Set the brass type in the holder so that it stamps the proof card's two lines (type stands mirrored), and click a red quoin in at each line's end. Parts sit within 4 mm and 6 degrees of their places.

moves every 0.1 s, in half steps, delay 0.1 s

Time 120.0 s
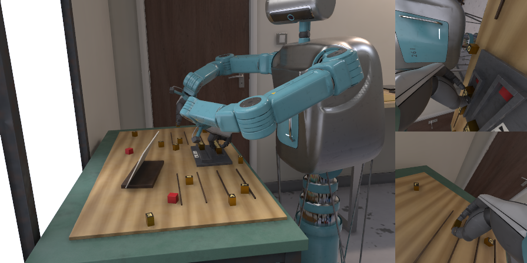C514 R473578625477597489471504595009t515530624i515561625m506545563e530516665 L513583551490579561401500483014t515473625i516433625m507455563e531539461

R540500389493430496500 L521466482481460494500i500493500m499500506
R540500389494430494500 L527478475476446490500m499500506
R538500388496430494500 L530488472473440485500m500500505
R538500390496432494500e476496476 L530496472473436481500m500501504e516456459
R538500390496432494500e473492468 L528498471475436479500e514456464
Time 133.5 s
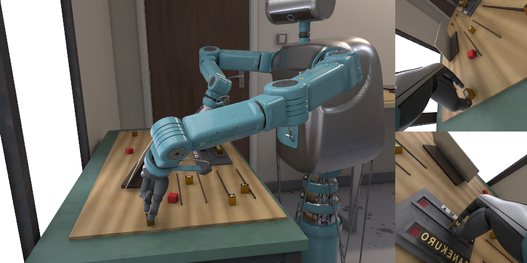C514 R497583558515599503402515491009t516529624i516561625m506545563e510508628 L464588431476597492534500406018t515476624i515431625m507456574e544529438

R494506500 Lt500496500i500505500
R494506500501500503500 Lt500496500i500505500
R499506502501500509500 Lt500496500i500505500
R506506502499500515500 Lt500495500i500505500
R508508502498500518500 Lt500499499i500502499
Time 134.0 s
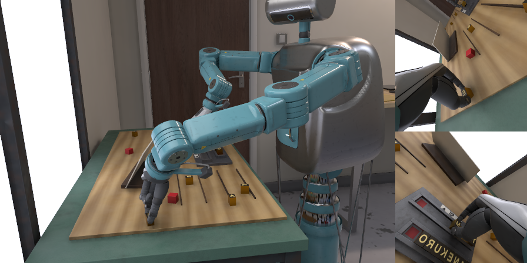C514 R497584558511599503401511491009t516529624i516561625m506545563e510509628 L464589431475596491533500406010t515472625i515437626m507456574e544529438

R507508504498500518500e498504493 Lt501494498i501506498m500500498
R505506504498500514500 L500494500t501490497i502510497m500500497
R503504503 L500484500t501488497i502511497m500500497
R501502503499500502500 L500474500m500500497
R502502501 L500470500m500500497
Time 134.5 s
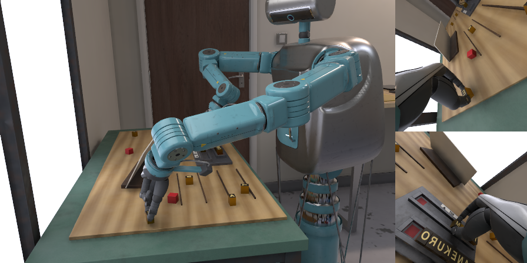C514 R497586558499600501400499491009t516529624i516561625m506545563e509511627 L464587431475597491533500406009t515471624i516439625m507456572e545528437

L500478500m500500497
Lm500500497
hold
Lm500500497
Rt501508498i501491497 L501498503
Rt500503499i500497499 L504486514500496500500m500500497
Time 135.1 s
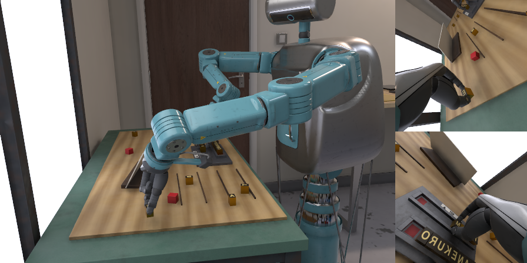C514 R497586558499600501400499491009t516530624i516562625m506545563e509511627 L464583431475596491533500406009t515471624i516439625m507456567e546527436

Rt500499500i500501500 L508474528498490499500
Rt500499500i500501500 L515472551498484499500e550474455
R499496502t500498500i500501500 L520476574498478499500m500499498
R496484505t500497500i500502500 L526486595498470499500
R491470510499502502500t500494500i500507500m500500502 L529492610498466499500
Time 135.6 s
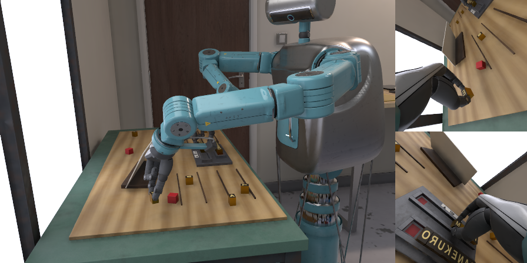C514 R498586559499600501400500491012t516528624i516564626m506545563e509511627 L467578441477596487544498410009t515471624i516439625m507456563e556522428

R477464524497506501500t500490500i500512500 L533496620499464497500
R459466541496510499500t500493500m500498507 L532498622499464497500
R439476566494514498500t499496500m500498508e528482570 L533500620499464497500e477478513
R423486582492518499500m500499507e534490576 L533500620499464496500
R416494590491520501500m500501505e537502575 L531498617499462496500
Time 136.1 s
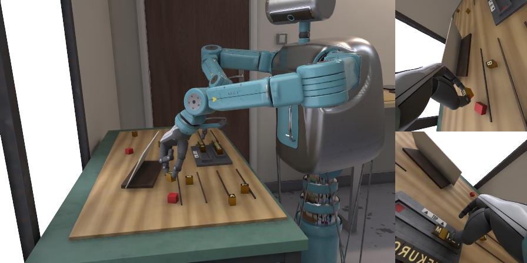C514 R487578569500600498400500500026t516518624i516576626m506543571e515506642 L476577474486596477572494431009t515471624i516439625m507455562e555515427

R416500590491520501500e535508562 L530500615499462497500
R414500590491520501500e533510555 L528500614499462497500
R416500590491522501500e528508543 L530500615501462498500
R415500592493522502500e523508533 L530500615499462496500
R416498590492520504500e519506525 L530498615499462496500
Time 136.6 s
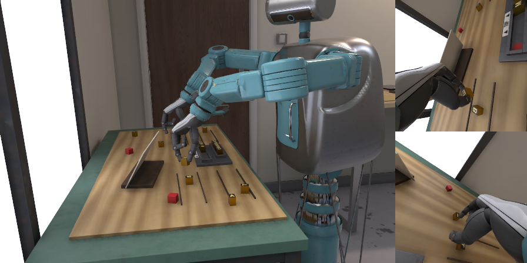C514 R464577593498599490402500519027t515518624i516576626m506544574e523507656 L484577505497596472591491460009t515471624i516439625m507455562e536516445

R418502591492520504500 L530500615499462496500
R416502590492520504500 L530500615499464496500
R417500589492520504500 L532500614499464496500
R417498589492520504500 L531500613499464497500
R417500589492520504500e485510482 L529502604499466497500
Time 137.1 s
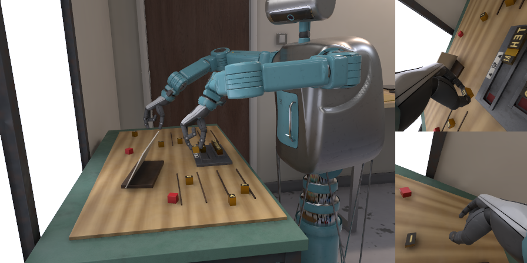C514 R443577614494599484406500535027t515518624i516576626m506544574e525510658 L492577532509596472599488489009t515471624i516439625m507455562e524518470

R417502589492520504500e478512472 L525500590501472496500
R423508580494520504500 L518504562501480498500
R436516568494518504500 L511508537501488498500
R453518548496512505500 L506508519500494500500
R469516530499506504500 L503504509
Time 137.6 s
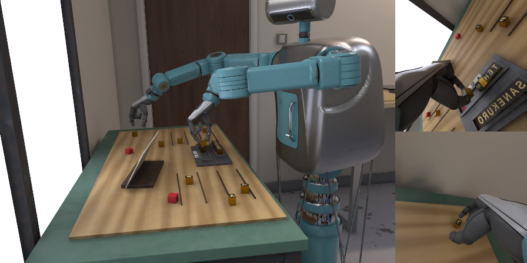C514 R422579636488597479414501551027t515518624i516576626m506544574e519516651 L498578552517595475598485512009t515471624i516439625m507455562e521522495

R483510513499504502500 L501502504500498500500
R492504506
hold
hold
hold
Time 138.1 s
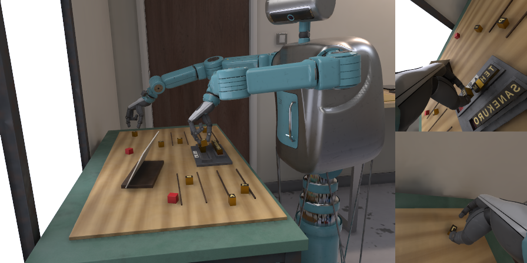C514 R418581641486597478416500554027t515518624i516576626m506544574e516519647 L498579554518595475598485514009t515471624i516439625m507455562e521522496

hold
Lt502489497
hold
hold
R500512500t500505500i499495500 L498508499498500499500
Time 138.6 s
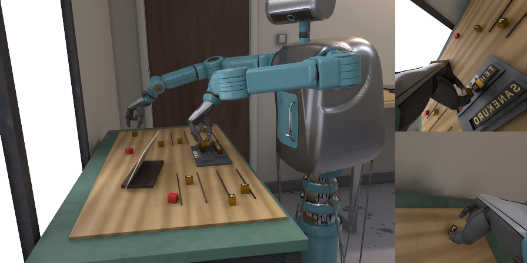C514 R418581641486597478416500554027t515518624i516576626m506544574e516519647 L498579554518595475598485514009t516470624i516438625m507455562e521522496

R500524500500502500500 L496514499
R500532500i500494500 L497516501498500499500
R501528498t500504500i500494500 L497514503
R502522501i500494500 L497512503
R502514501t500503500i500494500 L494508500
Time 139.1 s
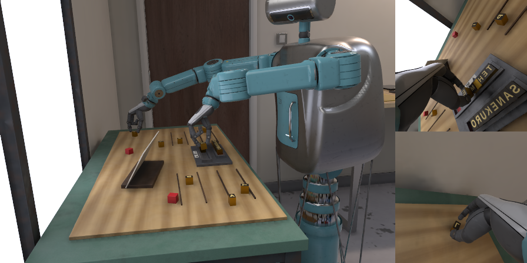C514 R418588641486597478416500555017t515524624i515567626m507544574e516523645 L497583554518595474598485514009t516470624i516438625m507455562e522524498

R500508500t500504500i501494500 L494506498
Rt500504500i501494500 L496506499499500502500
Rt500504500i501494500 L500506500499500508500
Rt499500500i500498499 L503506503498500514500
Rt500505499i500494498m500500499 L505508504498500518500e502514507
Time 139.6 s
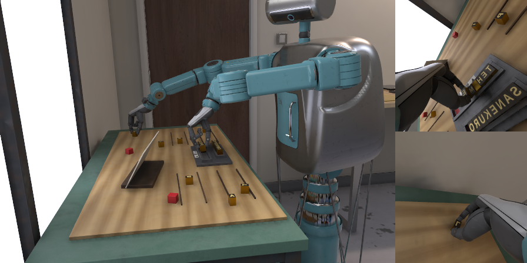C514 R418589641486597478416500555011t515527625i516561626m507544574e516524645 L497584554514595473598489514009t516471624i516439625m507455562e522525498

R500498500t501510498i501491497m500500497 L507508504498500518500e504522508
R500492500t502512496i502489496 L505508504498500514500e504520506
R500484500t501512497m500500497 L503506503499500508500e503516503
R499476502t501512497i502488496m500500497 Le502510501
R499470502m500500497
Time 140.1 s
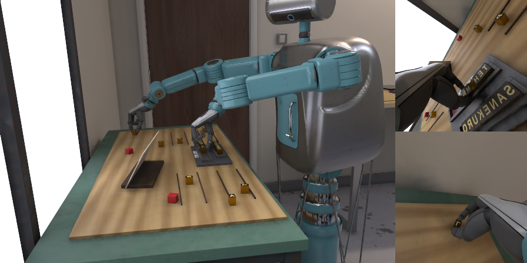C514 R418587641486597478416500555009t515528624i516560625m507544571e516523645 L498586555503596472599501514009t515471624i516439625m507455562e522529499

R500478500m500500497
L501500503
Rm500500497
hold
R501496498500498500500m500500497 Lt502492498i501508497
R507486492500490500500 Lt500497499i500503499
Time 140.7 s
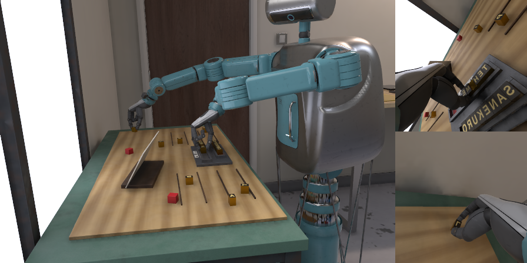C514 R418583641486597478416500555009t515528624i516560625m507544566e516520646 L498586555503596472599501514009t515471624i516439625m507455562e523529499

R514474483500480500500m500501498 Lt500501500i500499500
R526472473501464498500 L499498502t500501500i500499500
R535478457499448497500e524486537 L500494500t500502500i500498500
R545486445499434497500e522494535 L500482494500502500500t500502500i500498500
R552492437499426496500 L502470486500506500500t500505500i500493500m500500502
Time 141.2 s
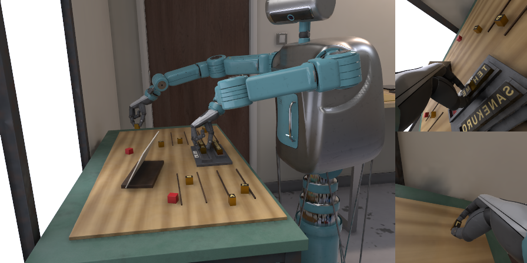C514 R425578633494597475403501526010t515528624i516560625m507545563e522517655 L498585555503596472599501514013t515473624i515436625m507455562e522529499

R553498433499422496500 L507464466502514501500t501510500i500489500m500501506
R554500431499420496500 L508468444504524499500t501508500m500502507
R554500431499420496500 L511478415506536500500m499501507
R555500429499420496500 L515488396507544498500m499500506
R557502428501420496500 L520496387507548498500e544478327
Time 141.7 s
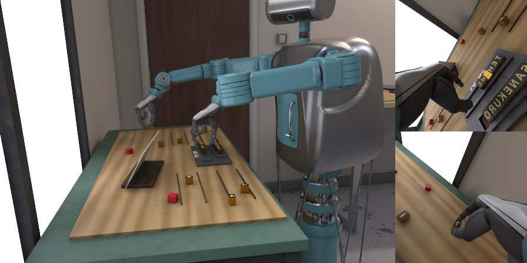C514 R438577618513597478407504463010t515528624i516560625m507545563e523521656 L499578544498597475600501496026t515482624i515425625m507457570e522524481

R557500428501420496500e476506463 L519498384509550497500e571476327
R556500430501420496500e472502455 L519500384508550496500m500500501e597480332
R555500429503420499500e470502450 L519500384508548494500e621482348
R557502428503420499500e471504446 L519502384506548494500e636482367
R556500430503422499500e472502443 L518500386506548494500e642480395
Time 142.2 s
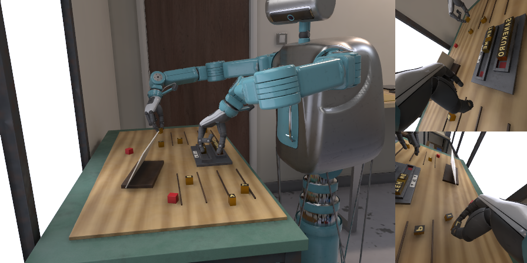C514 R454577600525597495456507410010t515528624i516560625m507545563e517523646 L504578514491598485588500452027t515482624i515425625m506457574e543519437

R555498434503426499500e475500441 L516500392506546494500
R552498437504430499500e479498443 L514498397506544494500
R551500441504432499500e481498443 L513498401504544493500
R551500441503432499500e483498442 L513500401504544493500
R554500438502430501500 L514502399504546493500
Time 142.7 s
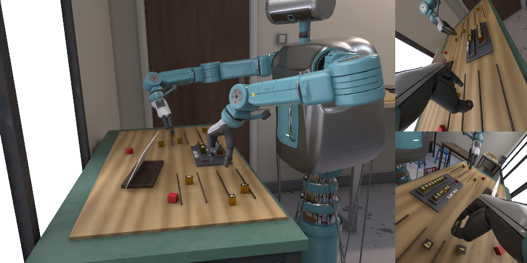C514 R469577582521596516528510405010t515528624i516560625m507545563e510523629 L509577483493600495558500418027t515482624i515425625m506457574e579515417

R557500434504426501500 L516502394502548492500
R560500433504424501500 L517504396502548492500
R560500433501424503500 L516512406502544492500
R560500433501422503500e495492431 L511516426502536494500
R561500434501422503500e498488428 L507516452499526496500
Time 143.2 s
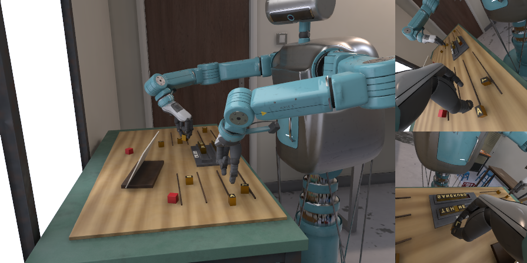C514 R483577567505596527578513439010t515528624i516560625m507545563e508523615 L513579459497600500525500403027t515482624i515425625m506457574e584517416

R558500437501426503500e501492431 L504512474499514497500
R551500445501434503500t502513497m500500499e505496439 L504506489499506497500
R541502457499448502500e505498451 L502502494
R528506471500466500500 L499500497498502499500
R516510484500482500500 L500502500
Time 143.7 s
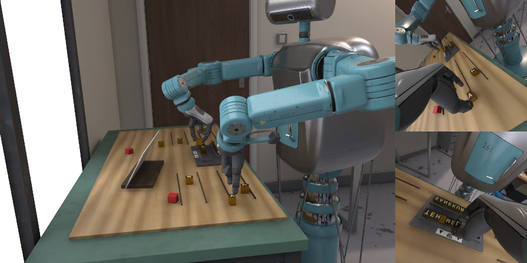C514 R497578550485596524599515501009t516529624i516560625m507545563e509521597 L515581451500600500512500401027t515482624i515425625m506457574e582517417

R507508492500490500500
hold
hold
R500500500
R500500500500500500500
hold
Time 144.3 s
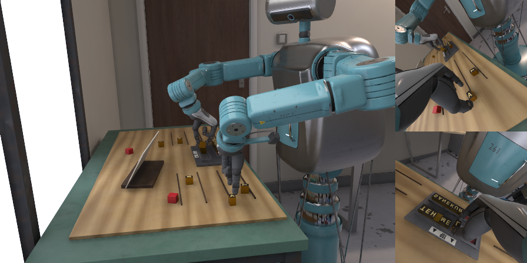C514 R499579549483596523599515508009t516529624i516560625m507545562e509522596 L515581451500600500512500401027t515482624i515425625m506457574e582517417

hold
R500508500 L499512504t500495500i500505500
R500514500500498500500 L496524505
R499516502 L496530505i500505500
R501514503 L499528504t500497500i500505500
R503512503 L499522502t500497500i500505500
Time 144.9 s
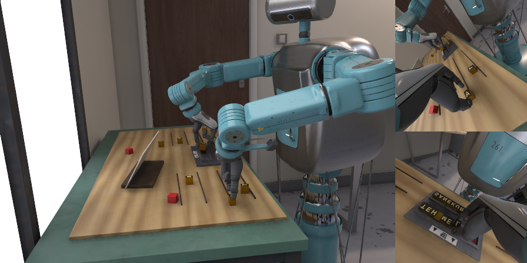C514 R499582549483596523598515509009t516529624i516560625m507545562e509523595 L514586452500600500512500401020t516478624i516430625m506457574e580518417

R506510502 L500514500t500497500i500505500
R504508499 L500506500t500497500i500505500
R504506499 Lt500497500i500505500
R499504502502500492500 Lt500497500i500505500
R495506503502500486500 Lt499496500i500505500
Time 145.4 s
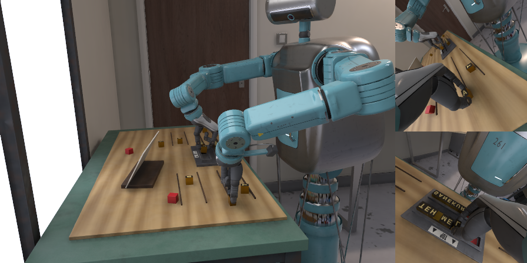C514 R500584549483596523598515509009t516529624i516560625m507545562e509525596 L514589452500600500512500401012t516474624i516437626m506457574e580519417

R493508502502500482500 Lt499499500
R493508502502500482500 Lt500497499i500505498
R495506503500500487500 L500494500t501492498i501508497m500500497
R497506503500500494500 L500486500t502488497i502511496
R497504501 L500474500t501488497m500500497
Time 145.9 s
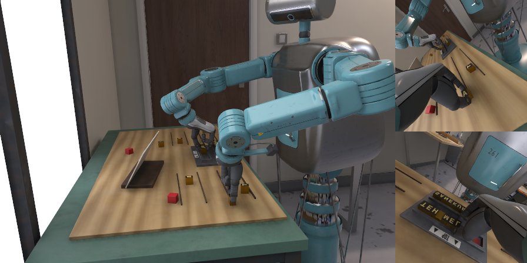C514 R499586550497597525600501509009t516529624i516561625m507545562e511528591 L514588452500600500512500401010t515473624i516440625m506456572e580519417

L500470500t501488497m500500497
L500480500m500500497
Lm500500497
L498498499
Lm500500497
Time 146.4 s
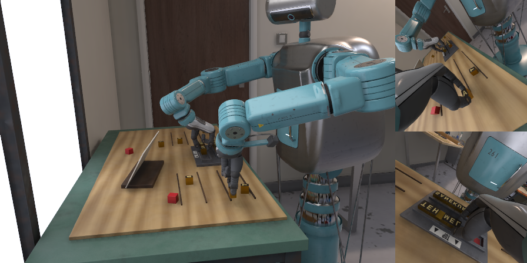C514 R499586550498597525600500509009t516529624i516561625m507545562e511528590 L514583452500600500512500401009t515472624i516440625m506456568e581518417

hold
Lm500500497
Rt501506499i501494499 L498494508500496500500
Rt500499500i500499500 L497480522500490500500m500499498
Ri500501500 L492472544498478499500
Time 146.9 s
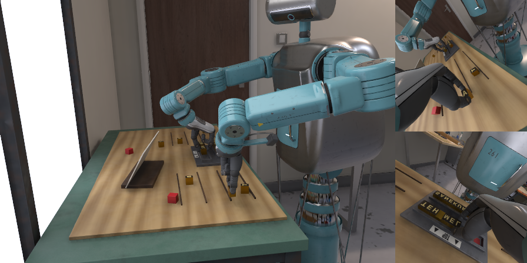C514 R499586550498597525600500509010t516529624i516562626m507545562e511528590 L514581454500600500515500401010t515472624i516440625m506456564e581517417

R499500502t500498500i500501500 L487474572496466499500
R497492501t500498500i500502500 L484482594496456499500e491488501
R497480503500504500500t500497500i500503500 L482490606496450499500e473484506
R494470506498512499500t500492500i500510499m500499504 L483496610496446499500
R487468513498524499500t500491500i499513499m500498507e491480527 L483498610499446497500
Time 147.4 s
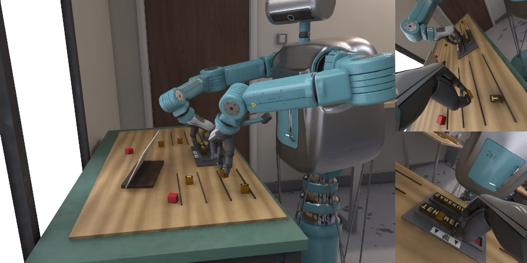C514 R498583551499597524600500505017t515524624i516567626m507545563e510527592 L510578478502600495552495415010t515472624i516440625m506455563e576514418

R479468518498534499500t500494500i499509500m500499508 L484498608499448497500
R471478524496550501500m499500506 L484500608497448497500e409506540
R464488533493564502500m499500505 L481500610497446497500e396518555
R458494539493574502500 L477500615499442496500e385514576
R457498543493578502500m500500502 L477498621499438496500e377508601
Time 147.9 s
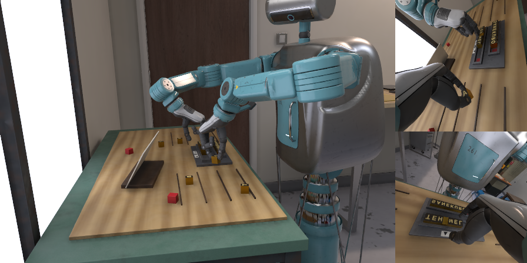C514 R490577558508598519590501457027t515518624i515576626m506543573e508524608 L505578507508599494585490449010t515472624i516440625m506455563e551515431

R457500543494580504500 L479498623499438496500e382506624
R457502541494580504500 L479500623499438496500e394508638
R457498541494580506500 L481500616499444496500e417508639
R459500541496580507500 L486502601499450496500e441510628
R457498541498580508500 L490502577501462498500e465508600
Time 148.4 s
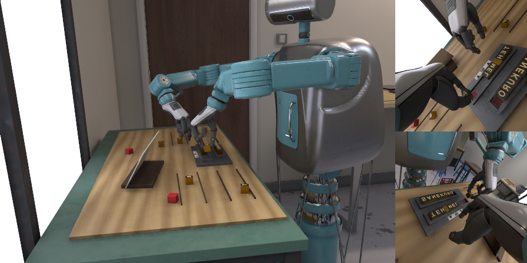C514 R480577567513599507544500410027t515518624i515576626m506543574e510526629 L500578535514599499599486495010t515472624i516440625m506455563e528516459

R460500540498580506500 L495508549501476498500
R460502540500580506500 L496508524501488498500
R460502540499582508500e533480566 L497506510500494500500
R458498539501582509500 L499502504
R458498539502580507500
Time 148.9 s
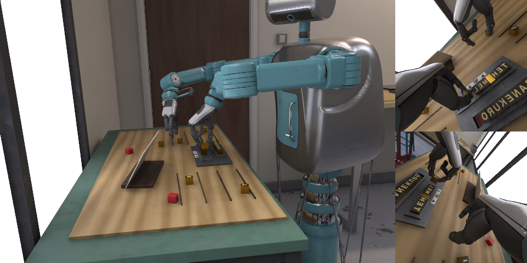C514 R468578578508600498471501404027t515518624i515576626m506543574e519523650 L498579545515599501598485512010t515472624i516440625m506455563e523518474

R458500539503580505500
R460502538504580506500
R464506534504576506500
R465514531505568504500
R472516522503550503500 Lt502488497m500500499
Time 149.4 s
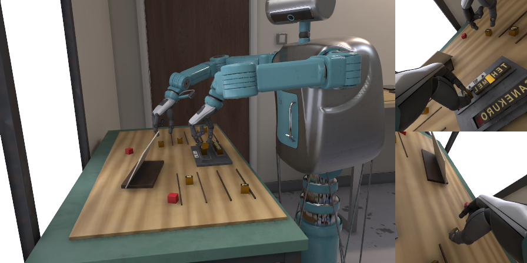C514 R458578587501600499416500446027t515518624i515576626m506543574e523517657 L499579545515599501598485512010t515472624i516440625m506455563e523519475

R483514513501532503500
R491510508502518501500
R496506505502510501500
hold
hold
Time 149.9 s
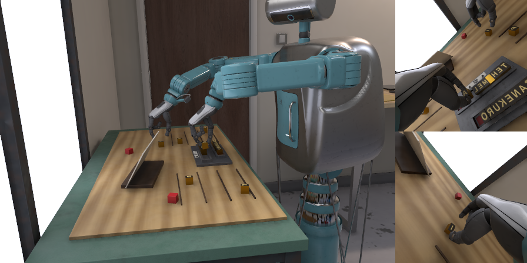C514 R454581590500600500406500467027t515518624i515576626m506543574e522519655 L498579545515599501598485512010t516472624i516440625m506455562e523519475

hold
L498508499
L498514499500498500500
L500516500
L499514502
L496512501
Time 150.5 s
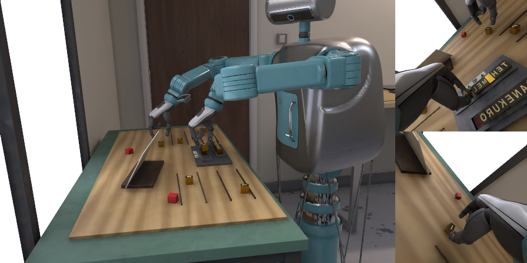C514 R454581590500600500406500466027t515518624i515576626m506543574e522519655 L498581545515599501598485512010t516472624i516440625m506455562e523520475

L494508500
L494506500
L496506501
L499506502498500508500
L504506501497500516500
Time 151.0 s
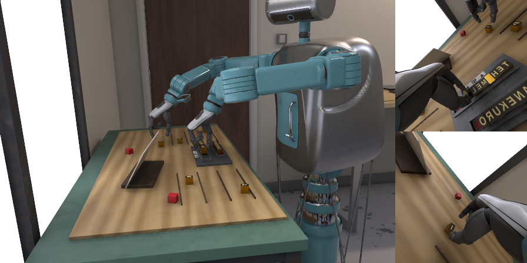C514 R454581590500600500406500466027t515518624i515576626m506543574e522519655 L497584545515599501598485512010t516472624i516441625m506455562e523521476

L505510504498500518500
L507512504498500518500
L505510504499500515500
R500500500 L503504503499500508500
L501502503
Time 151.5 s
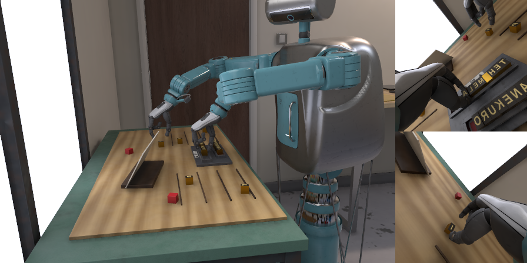C514 R454581590500600500406500466027t515518624i515576626m506543574e522519655 L498586546500600499599500512010t516473624i516441625m506455562e522523477

hold
hold
hold
L500500500t501494499i501505499
Lt500501500i500501500
Li500499500
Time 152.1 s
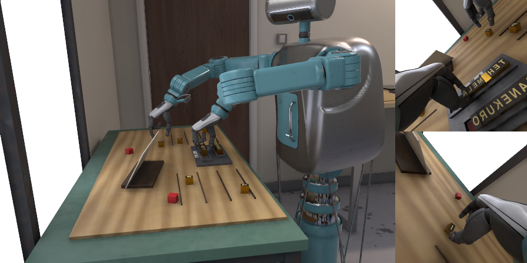C514 R454581590500600500406500466027t515518624i515576626m506543574e522519655 L498586546500600499599500512010t516472624i516440625m506455562e522523478

Lt500502500i500499500
Lt500502500i500498500
Lt500503500i500497500
Lt500508500i500489500m500501504
Lt499508500i499487500
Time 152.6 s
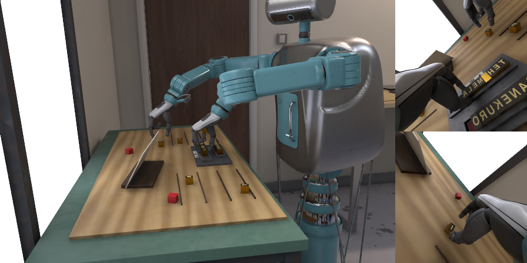C514 R454581590500600500406500466027t515518624i515576626m506543574e522519655 L498586546500600499599500512016t516476624i516436626m506455563e522523478

Lt499505500m500500506
Lt500501500m500500506
Lm500500506
Lm500500505
Lm500500503
